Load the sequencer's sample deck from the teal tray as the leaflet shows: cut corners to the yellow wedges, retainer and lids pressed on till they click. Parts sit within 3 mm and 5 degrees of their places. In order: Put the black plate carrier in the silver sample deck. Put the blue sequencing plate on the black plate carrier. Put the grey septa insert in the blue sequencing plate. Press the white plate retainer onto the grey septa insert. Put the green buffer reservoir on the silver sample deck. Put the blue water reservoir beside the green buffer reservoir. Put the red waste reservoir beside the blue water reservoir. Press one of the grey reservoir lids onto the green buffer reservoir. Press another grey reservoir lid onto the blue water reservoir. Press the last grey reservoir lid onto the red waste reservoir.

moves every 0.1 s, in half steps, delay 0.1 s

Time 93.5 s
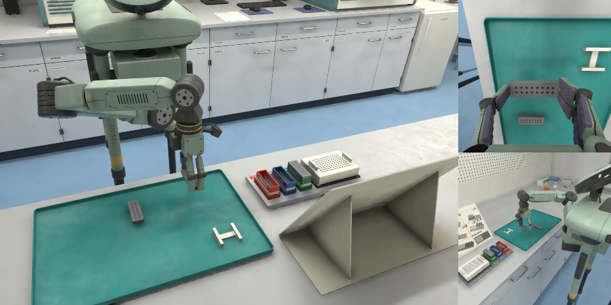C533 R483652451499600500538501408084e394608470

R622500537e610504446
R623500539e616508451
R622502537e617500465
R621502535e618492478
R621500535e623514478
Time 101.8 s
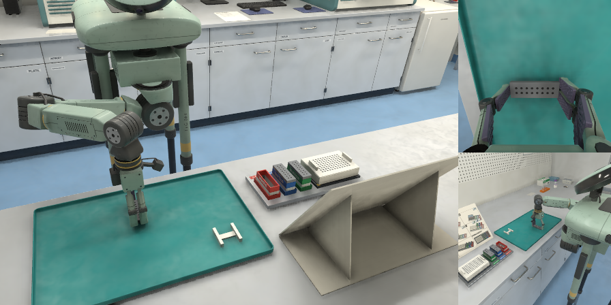C533 R444672438500600500538500408085e369626487

hold
hold
hold
hold
R500488500
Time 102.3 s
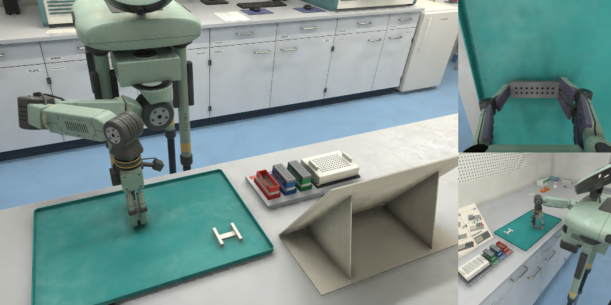C533 R444672438500600500538500408084e369626487

R503472501
R511450503
R526434507
R557430516
R587440526
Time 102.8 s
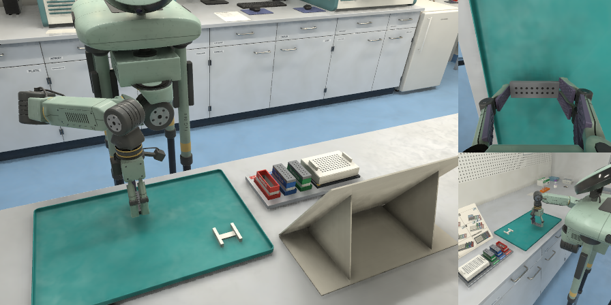C533 R446662439500600500538500408084e372621486

R609458531
R617478536
R621490535
R621498535e586482442
R621500535e593498437
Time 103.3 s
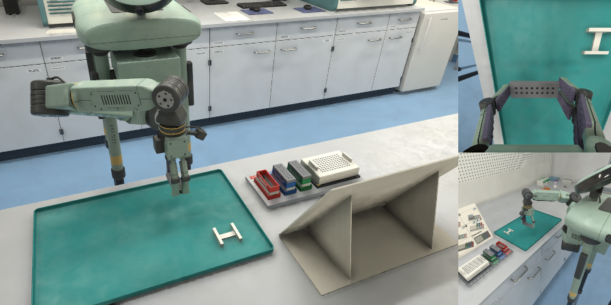C533 R474652447499600500538500408084e390609473

R619502536e601492446
R622502537e608504447
R622500537e613510451
R621502535e617500465
R618502535e616494477
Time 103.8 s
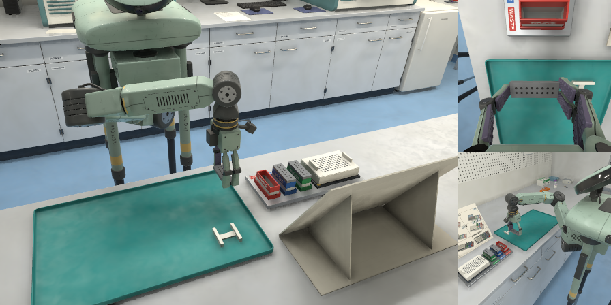C533 R506652456499600500538501408084e418608458

R604500531e605516479
R590502527e592520485
R564508516e564512493
R542512511
R522512505
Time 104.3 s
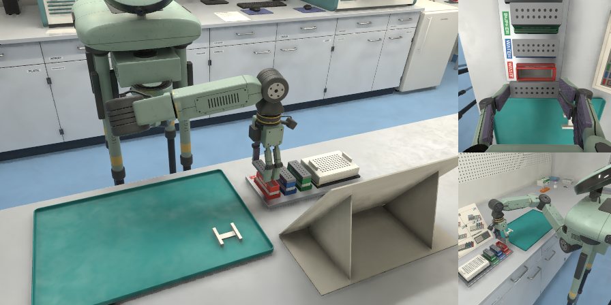C533 R532653464499600500538501408084e444610454

R508510502
hold
hold
hold
hold
